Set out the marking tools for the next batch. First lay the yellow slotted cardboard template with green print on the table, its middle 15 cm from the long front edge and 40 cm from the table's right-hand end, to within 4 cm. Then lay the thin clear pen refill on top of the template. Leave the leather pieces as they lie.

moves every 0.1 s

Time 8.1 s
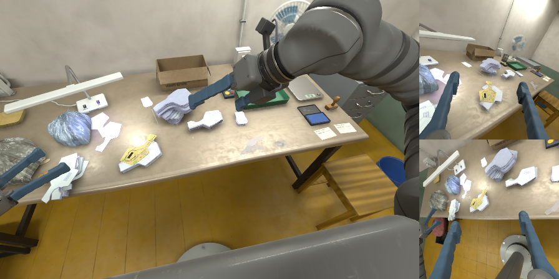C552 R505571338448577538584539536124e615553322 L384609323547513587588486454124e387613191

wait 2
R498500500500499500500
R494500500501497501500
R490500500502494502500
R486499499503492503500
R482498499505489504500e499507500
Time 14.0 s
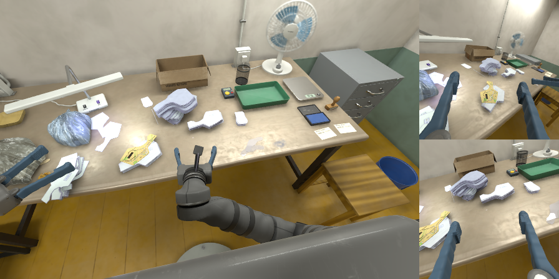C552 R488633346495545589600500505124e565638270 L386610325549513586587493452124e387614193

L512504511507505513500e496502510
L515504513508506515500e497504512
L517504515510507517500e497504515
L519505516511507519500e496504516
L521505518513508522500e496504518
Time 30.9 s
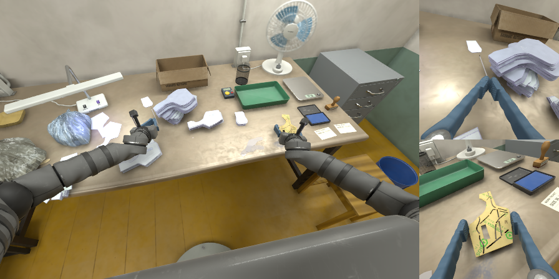C552 R598661395526550583596500471091e626605275 L432654404497545589600495506000e385596284

hold
hold
hold
hold
R500497499
R499485498
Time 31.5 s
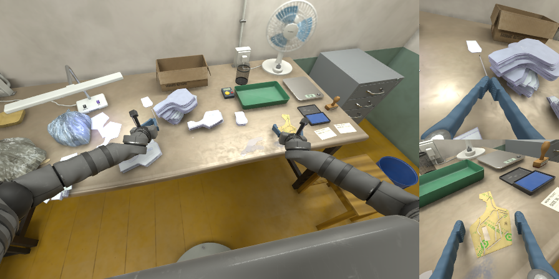C552 R598660395526550583596500471108e626605275 L432654404497545589600495506000e385596284

R496472495
R486460492499497500500
R474457490499494500490
R458464488498490500500
R446475487498488500477 L500501501
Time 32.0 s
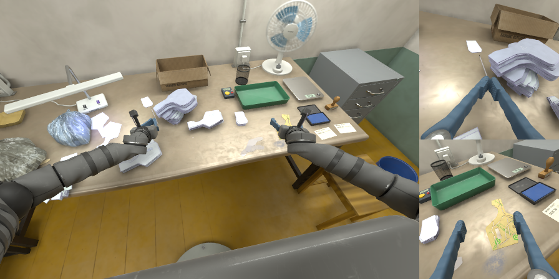C552 R589645392520551584597499477103e631599275 L432654404497545589600495506000e385596285

R438486487498486501500 L502504504
R435492487498485501488 L504507508
R434494487498484501500 L505510510
R434495487497484500488 L505511511
R434495487497484500500 L504511511
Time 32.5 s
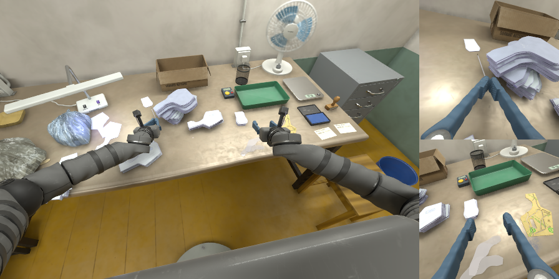C552 R558641385499555584600499501060e626603280 L433657408497545589600495506000e389597287

R434495486497484500489 L502509512
R435496486498485500500 L499508513
R438495487498486500491 L497507513
R443496488498488500500e475516513 L497507511
R452496490499490501500 L497506508
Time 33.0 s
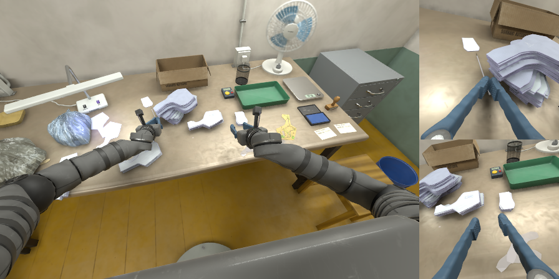C552 R530639380482557580597499522040e616609287 L433661413497545589600495506000e394598290

R469498493499494501500
hold
L499502500
hold
hold
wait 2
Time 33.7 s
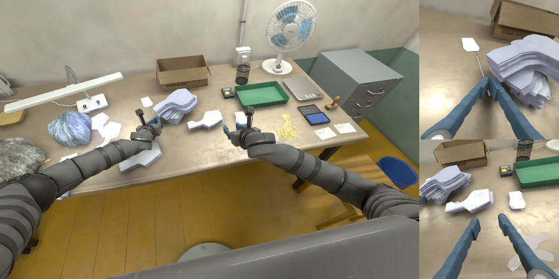C552 R525638379479557579597500526040e612612289 L433661414497545589600495506000e395598291

L500503498
L503503490
L507503480499499500500
L511503470498496500500
L514503465496492501500
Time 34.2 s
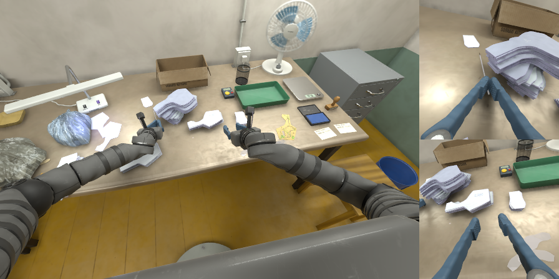C552 R525638379479557579597500526040e612612289 L435661407494546589599495509000e393600288

L516503463494488501500
L516503463493485501500
L517502463493485501500
L517502465493486501500
L515501470494488501500
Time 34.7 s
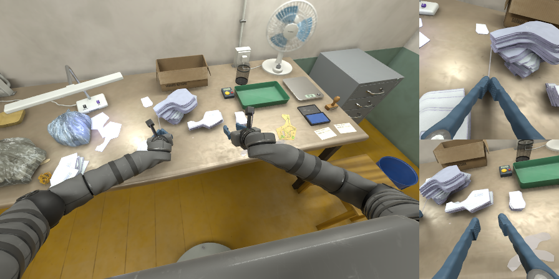C552 R525638379479557579597500526040e612612289 L442662392476554581596498529000e397607284

L512501476496491501500
L507500486498494500500
L503500494499497500500
hold
hold
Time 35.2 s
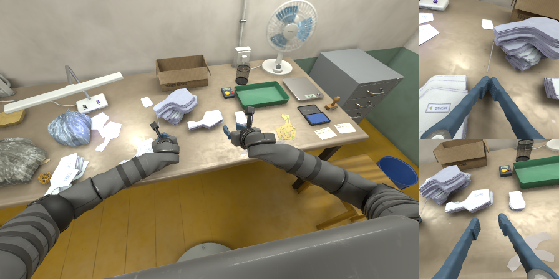C552 R525638379479557579597500526040e612612289 L445662387470556578593500536000e401612283

hold
L499499501
L496494507500501500500
L491489516501503500500
L486489527502506501500
L483494535503509501500
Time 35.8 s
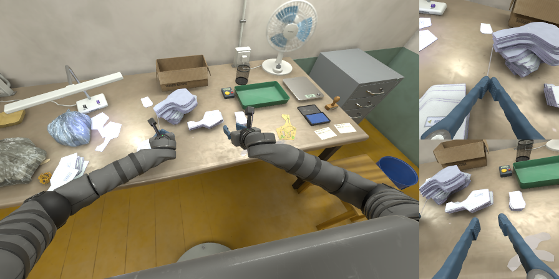C552 R525638379479557579597500526040e612612289 L443659390472555578594500534000e399609285

L483498539503511501500
L484502538503511501500
L487504533502508500500
L491506527501505500500
L495507519
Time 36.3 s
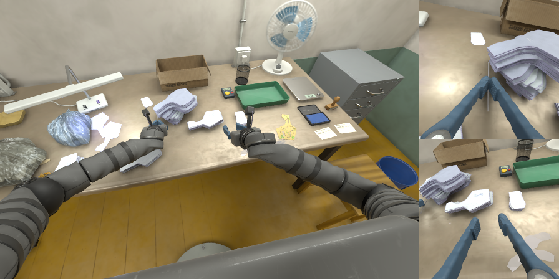C552 R525638379479557579597500526040e612612289 L436659406482552584598500521000e398601290

L496508512500502500500
L498505506
hold
L500502501
hold
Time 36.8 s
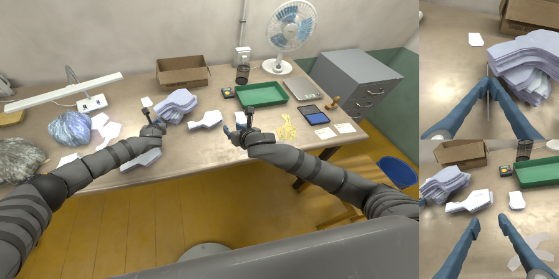C552 R525638379479557579597500526040e612612289 L435661411484552584598500519000e399601292

hold
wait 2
L500502498
L504503491
L510503482
L516503472500499500500
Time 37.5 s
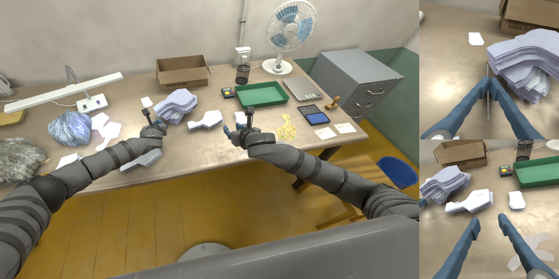C552 R525638379479557579597500526040e612612289 L436661409484551584598500519000e398602291

L519503466499498500500
L520503463499497500500
L520503463499497500500
L521504463499497499500
L521504463499497499500
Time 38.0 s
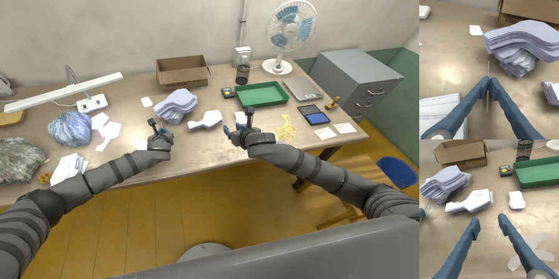C552 R525638379479557579597500526040e612612289 L444661394481552583598500522000e397608284

L521503462499497500500
L522503461498497500500
L521502462498496500500
L521503462
L520502462498497499500
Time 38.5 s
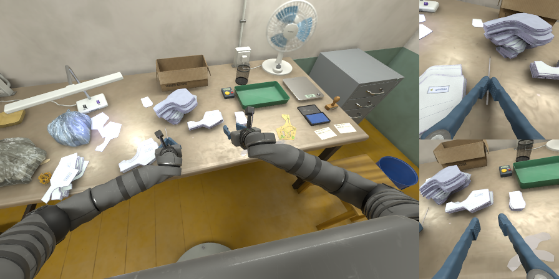C552 R525638379479557579597500526040e612612289 L453661378477552582596500527000e400616276

L520502463498496499500
L521501463
L521502463499496500500
L520502463
L521502463499497500500
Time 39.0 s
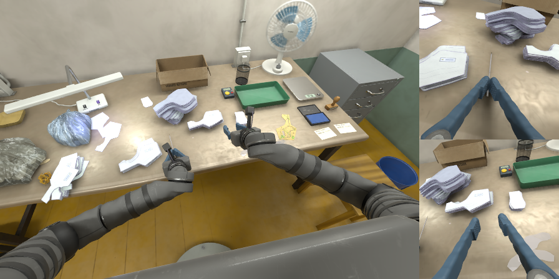C552 R525638379479557579597500526040e612612289 L462661362474554580595500531000e406624268

L520502464499497500500
L519502465
L517502470
L514501476
L509501484
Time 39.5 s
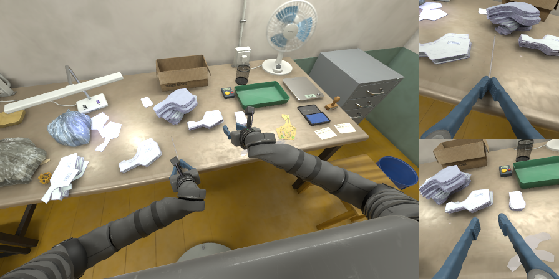C552 R525638379479557579597500526040e612612289 L469662348472554579594500534000e412630260

hold
hold
hold
hold
hold
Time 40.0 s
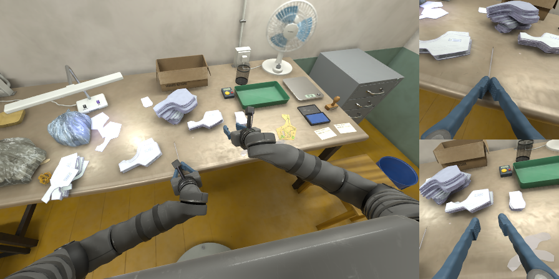C552 R525638379479557579597500526040e612612289 L470662346472554579594500534000e413631259

L499487500
L496473500
L487460502500501500500
R497500499500500500497 L474457503500503500510
R484502495 L459463505500505500509
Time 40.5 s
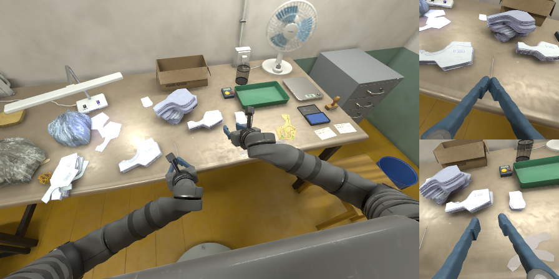C552 R525638379479557579597500526040e612612289 L466650346473555579595500532000e410630258

R468503490500499500493 L447473506500506500515e438471498
R453505485 L440481507499507500500
R446505483500498499492 L438484507499508500512
R442506482 L437486507499509500500
R442505482500498500496 L437487507499509500514
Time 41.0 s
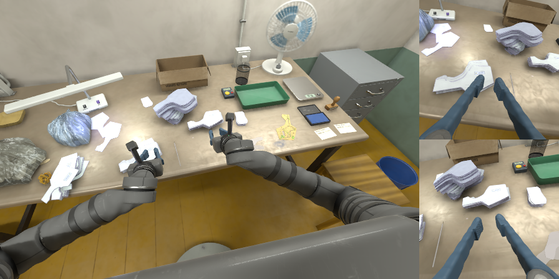C552 R505640373477558578596500528029e595622291 L441641349482556581598500521022e380612255

R442505481 L437486507499509499500
R442506481500498500496 L438486506499508499506
R442507481 L439486506499508500500
R443508481500498500497 L441487506499508500505
R447511483 L446488506499507500500
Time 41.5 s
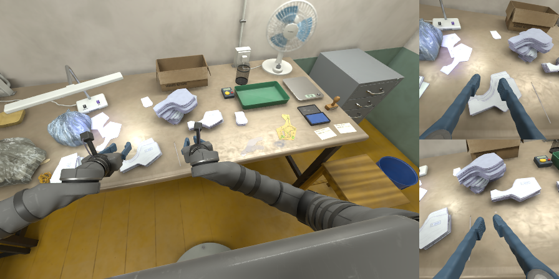C552 R479643365476558578595500530018e572629291 L413635353493557582600500509040e357585243

R454516485500499500497 L453489505500505499500
R466523489500499500500 L469493503500503499500
R478527492
R490520496 L497499500500501500500
hold
